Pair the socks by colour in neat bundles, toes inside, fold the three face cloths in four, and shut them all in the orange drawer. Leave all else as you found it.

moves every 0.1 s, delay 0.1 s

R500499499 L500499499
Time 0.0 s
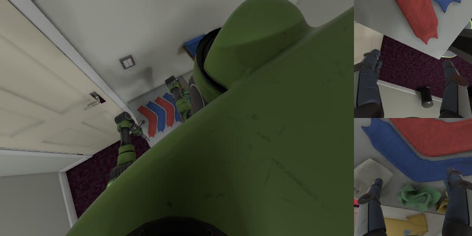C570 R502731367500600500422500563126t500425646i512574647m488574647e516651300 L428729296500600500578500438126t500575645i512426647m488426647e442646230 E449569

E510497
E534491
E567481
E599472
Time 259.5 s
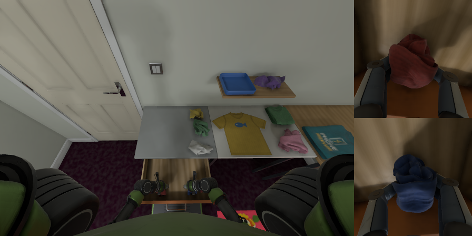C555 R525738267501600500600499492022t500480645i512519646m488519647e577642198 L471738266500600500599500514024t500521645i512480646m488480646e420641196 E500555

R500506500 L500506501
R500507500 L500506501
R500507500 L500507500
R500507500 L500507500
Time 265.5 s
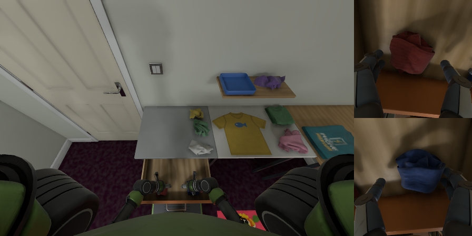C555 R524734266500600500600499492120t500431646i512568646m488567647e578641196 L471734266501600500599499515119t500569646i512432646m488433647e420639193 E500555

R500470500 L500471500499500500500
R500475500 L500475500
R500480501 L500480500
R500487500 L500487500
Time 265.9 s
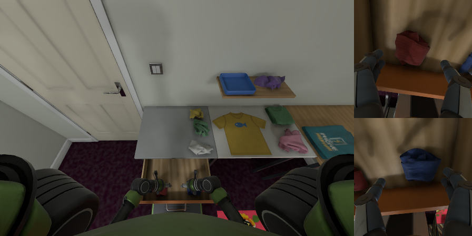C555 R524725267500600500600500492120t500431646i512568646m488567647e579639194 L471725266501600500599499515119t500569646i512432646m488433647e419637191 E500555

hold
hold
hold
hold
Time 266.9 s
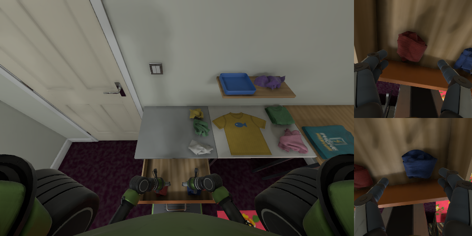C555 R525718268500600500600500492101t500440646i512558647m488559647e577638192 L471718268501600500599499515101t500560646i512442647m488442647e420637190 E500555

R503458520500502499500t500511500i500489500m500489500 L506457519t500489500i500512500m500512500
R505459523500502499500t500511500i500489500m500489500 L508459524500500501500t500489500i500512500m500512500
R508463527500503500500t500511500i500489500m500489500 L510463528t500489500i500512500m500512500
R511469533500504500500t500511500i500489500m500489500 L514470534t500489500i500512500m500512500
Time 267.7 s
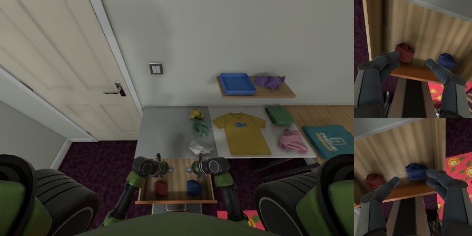C555 R529696285500600500599500484054t500464646i512535647m488535647e562645198 L478696285500600500599500515054t500536646i512464647m488464647e426647204 E500555

R517487545500506499500t500517496i500487498m500487498 L524489547500499500500t500498500i500502500m500502500
R518487544500506499500t500499500i500499500m500499500 L524489547t500493499i500505500m500505500
R517487544500506499500t500495501 L524489547t500501500i500499500m500499500
R517486544500506500500 L524488546500499500500i500499500m500499500
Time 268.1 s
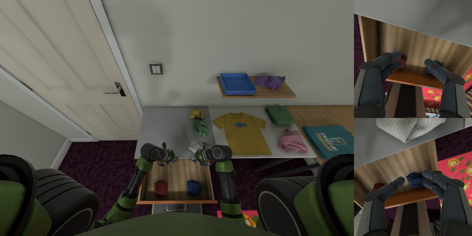C555 R536689303500600500597500477038t500473644i512528646m488528646e555650217 L487690304500600500599500517046t500532645i512469646m488469646e436653226 E500555

R517486543500506500500 L523489545
R516487541500506500500i500502500 L522489543
R515489537500506500500 L520490540501499499500
R512490531500505500500 L517491533
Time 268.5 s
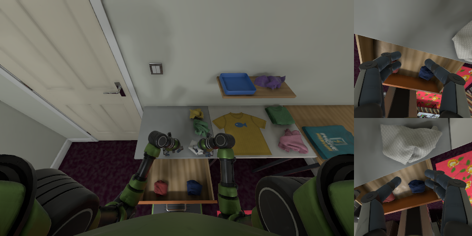C555 R540685316500600500596500472049t500466645i512532647m488533647e554653228 L493687317500600499598501518049t500534645i512468646m488468646e441654239 E500555

R509492524 L513493525
R505494514 L508495515
L504497507
R501498502
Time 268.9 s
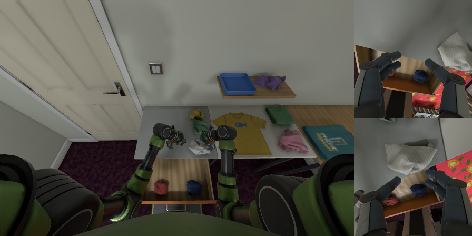C555 R544683324500600499595500467050t500466645i512533646m488533647e554654238 L498685326500600500598500519049t500534645i512468646m488468646e446654248 E500555

R500499500
hold
hold
hold
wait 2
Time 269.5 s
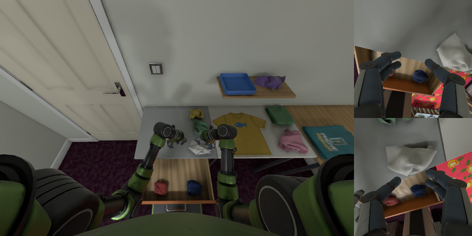C555 R544683325500600500595500467050t500466645i512533646m488533647e554654238 L499685327500600500598500519049t500534645i512468646m488468646e446654249 E500555

R499499498
hold
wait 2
R504499498500501500500 L505501501500502500500t500497500i500504500m500504500
R508498497 L511503504500505500500t500489500i500511500m500512500
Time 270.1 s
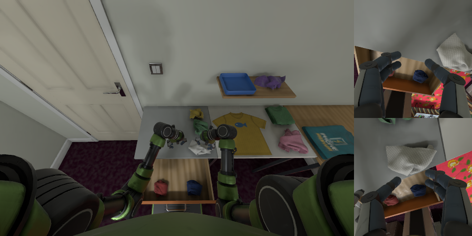C555 R544682325500600500594500467050t500466645i512533646m488533647e554654238 L499685327500600500598500518048t500534645i512468646m488468646e446654249 E500555

R514497497 L518505509500510500500i500511500
R518497497501501499500 L523507512500515500500t500498500i500501500m500501500
R522496496501502499500 L528509515500518500500t500492498i500506498m500506498
R524496495 L531510516500520500500t500498500i500503500m500503500
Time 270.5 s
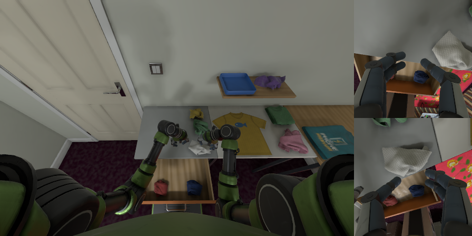C555 R548682324500600500594500466050t500466645i512533646m488533647e553654238 L505687330500600500600500507033t500526645i512476646m488476646e449654253 E500555

R526495495500502500500 L532511517500521500500t500493498i500506499m500507499
R527495496 L533511517500521500500t500484494i500513496m500514496
R529495496500502500500 L533513517500521500500t500500501i500501501m500500501
R530496497500502500500 L532516515500520500500t500496499i500504499m500504499
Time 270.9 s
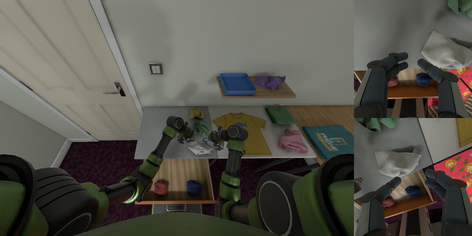C555 R558680323500600500593500464050t500466645i512533646m488533647e553654238 L516691337499600500598500481010t500513641i512486644m488487644e457651266 E500555

R534496497500503499500 L530520513500518500500t500508504i500494503m500493503
R536496498500503499500 L529524511500516499500
R537496498500503499500 L526525509500514499500
R535497499500503500500 L524525507500513499500
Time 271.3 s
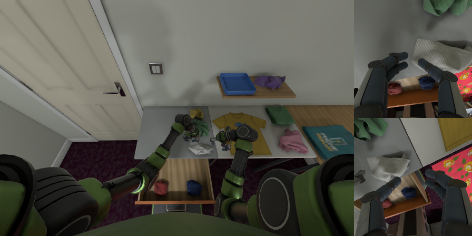C555 R569679322500600501592500461050t500466645i512533646m488533647e553654241 L526699341499600499593500462022t500520645i512480647m488481647e464647275 E500555

R530497499500503500500 L519522505500510500500
R524497499 L515518504501507500500
R515498499 L509511502
hold
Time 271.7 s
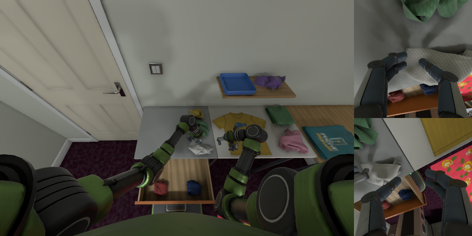C555 R578679322500600501591500459050t500466645i512533646m488533647e554654245 L532705342499600500589501454023t500521645i512480647m488480647e468644279 E500555

hold
hold
hold
R499499499 L500503499500500499500
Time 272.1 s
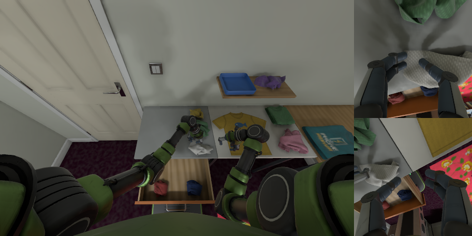C555 R579679322500600501591500459050t500466645i512533646m488533647e555654245 L532706343499600500588501453023t500521645i512480647m488480647e468644279 E500555

L500508499
L500511499500501499500
L500511499
hold
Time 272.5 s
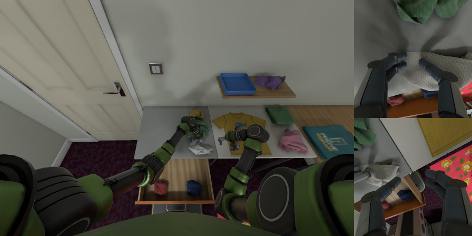C555 R579679322500600501591500459050t500466645i512533646m488533647e555654245 L532708342500600500588500453023t500521645i512480647m488480647e468644280 E500555

hold
L499501499
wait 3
Lt500496500i500504500m500505500
L499501499i500505500m500506500
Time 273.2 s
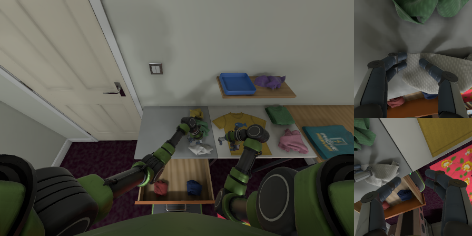C555 R579679322500600501591500459050t500466645i512533646m488533647e555654245 L532710343500600500588500453023t500521645i512480647m488480647e468644280 E500555

Lt500495500i500505500
L499502499t500495500i500505500m500506500
Lt500495500i500505500m500505500
Lt500495500i500505500m500505500
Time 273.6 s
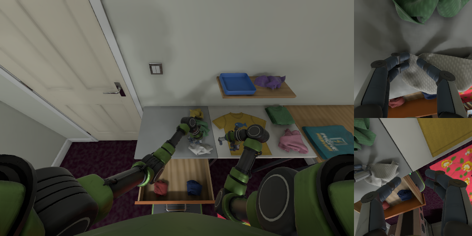C555 R579679322500600501591500459050t500466645i512533646m488533647e555654245 L532710343500600500588500453010t500514645i512486647m488487647e468644280 E500555

Lt500495500i500505500m500505500
Lt500495500i500505500m500505500
Lt500495500i500505500m500505500
Lt500495500i500505500m500505500
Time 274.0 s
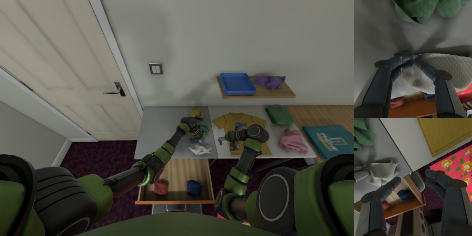C555 R579679322500600501591500459050t500466645i512533646m488533647e555655245 L532710343500600500588500453000t500509645i512491647m488492647e468644280 E500555

Lt500495500i500505500m500505500
Lt500499500i500506500m500506500
Lt500500499i500507499m500502499
L499502499t500492496i500507497m500507497
Lt500479490i500514492m500515492
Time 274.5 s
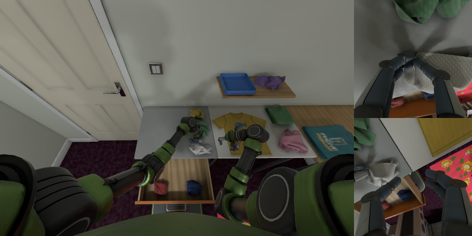C555 R579679322500600501591500459050t500466645i512533646m488533647e555655245 L532710343500600500588500453000t500510646i512496648m488494647e468644280 E500555

Lt500469482i500521487m500523487
Lt500469480i500523486m500524486
Lt500475483m500521488
L499501499
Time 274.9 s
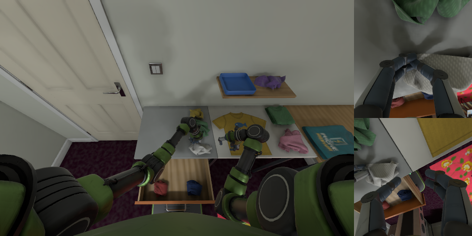C555 R579679322500600501591500459050t500466645i512533646m488533647e555654245 L532710343500600500588500453000t500502644i512499645m488498645e468644280 E500555

hold
hold
L499502499
hold
hold
L499501499
hold
hold
L499502499
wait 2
R498499500 L497495499500499500500
L495488500501498500500
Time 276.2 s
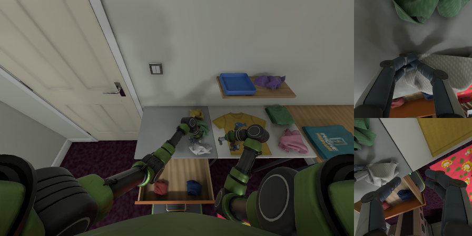C555 R579679322500600501591500459050t500466645i512533646m488533647e555655245 L532710343500600500588500453000t500503644i512500645m488498645e468644280 E500555

R496499501500499500500 L492478501502496500500
R495498501 L490469501504495500500
R494498501499498500500 L488463501505494500500
R493498502 L487460501505493500500
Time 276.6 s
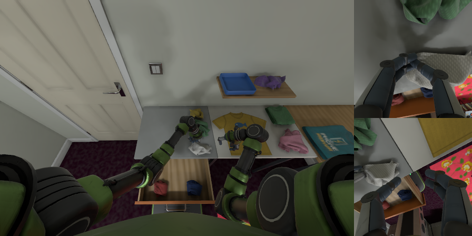C555 R578678323500600500591500459050t500466645i512533646m488533647e555654245 L530703343500600503590501456000t500503644i512500645m488499645e466646277 E500555

R492498503500498500500 L485459502505493500500
R490498504500497500500 L483458502505492500500
R488498504500497500500 L480459502505491499500
R485498505500497500500 L478459502506490499500
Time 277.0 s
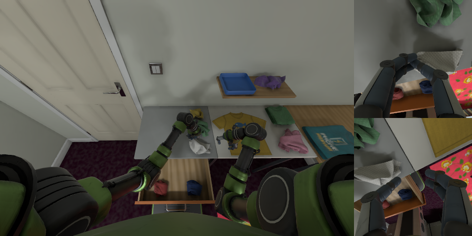C555 R575678324500600500592500462050t500466645i512533646m488533647e555654246 L525690344500600509593503464000t500502644i512500645m488499645e462648273 E500555

R483497506500497500500 L476461501506490498500
R481497506500497500500 L475461501506490498500
R481497507500497500500 L474462501506489499500
R480497507500497500500 L474462501506489499500
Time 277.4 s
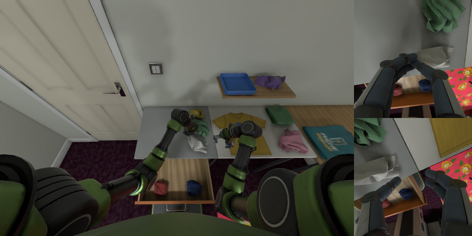C555 R571677326500600500594500465050t500466645i512533646m488533647e555654247 L519679345501599514596503474000t500502644i512500645m488499645e460649271 E500555

R480497507500497500500 L474462501506489499500
R480497506500497500500 L473462501506490498500
R480497506500496500500 L473462501507490498500
R480497506501496500500 L474462500507491498500
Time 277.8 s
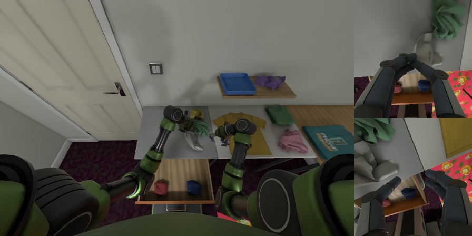C555 R564677329500600499595499468050t500466645i512533646m488533647e556654248 L510665346501598522599502487000t500502643i512500645m488499645e456650268 E500555

R480497506501496500500 L473462500507491499500
R480497506501495500500 L473463499506492498500
R480497506500495500500 L473463498506493498500
R479498506500495500500 L473463498507493498500
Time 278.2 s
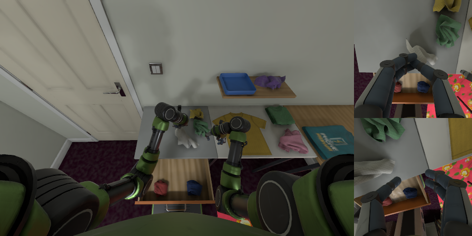C555 R559676331501600500596499472050t500466645i512533646m488533647e556654249 L502654346500596529600501496000t500502643i512500645m488499645e455651267 E500555

R479498505500495500500 L473463498507494498500
R479498505500494501500 L473464498507494498500
R481498505500494501500 L475466498506494498500
R483498505500495500500 L477468498506494499500
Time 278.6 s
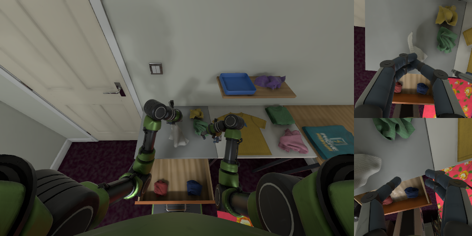C555 R551675333501600500598499479050t500466645i512533646m488533647e555654252 L493641346501593537600498504000t500502643i512500645m488499645e453651268 E500555

R485498504500496500500 L480473498505495499500
R488498503 L484479498
R492499501 L490487498502498500500t500475483
L495493499
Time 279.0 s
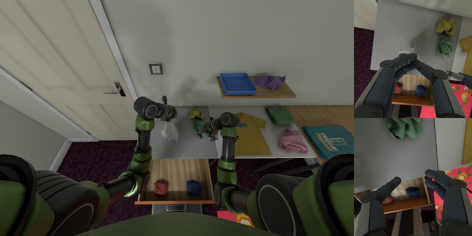C555 R547675335501600500599499483050t500466645i512533646m488533647e555654253 L487633346500591541600496508000t500502643i512500645m488499645e453650270 E500555

hold
hold
hold
hold
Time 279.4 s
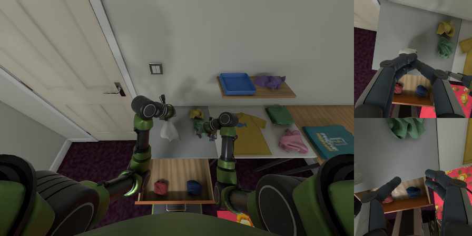C555 R546675335500600500599499483050t500466645i512533646m488533647e555654254 L486632346499591542599497509000t500502643i512500645m488499645e453650271 E500555

hold
hold
hold
hold
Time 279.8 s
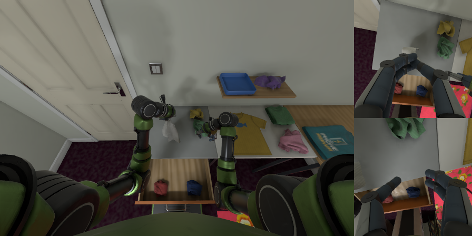C555 R546675335500600500599500483050t500466645i512533646m488533647e555654254 L486632346499591542600497509000t500502643i512500645m488499645e453650271 E500555

hold
hold
hold
hold
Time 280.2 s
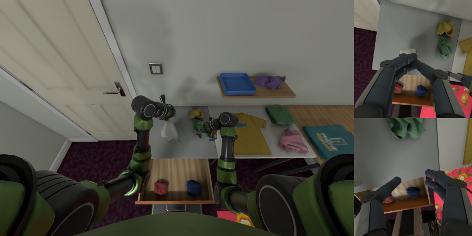C555 R546675335500600500599500483050t500466645i512533646m488533647e555654253 L486632346499591542600497509000t500502643i512500645m488499645e453650271 E500555

hold
hold
hold
hold
